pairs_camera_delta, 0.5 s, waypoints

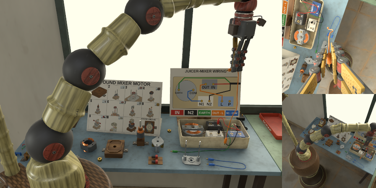R 372 -109 943, 1 90 43, 29 41 -87, 10. Base. Camera 792, -2 -90 -44

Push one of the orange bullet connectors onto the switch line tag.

position x=+44 y=+171 z=+85 rotation rx=+7.1 ry=+10.7 rz=-23.0 grip=-10 | base forward=+0 left=+0 turn_left=+0.0
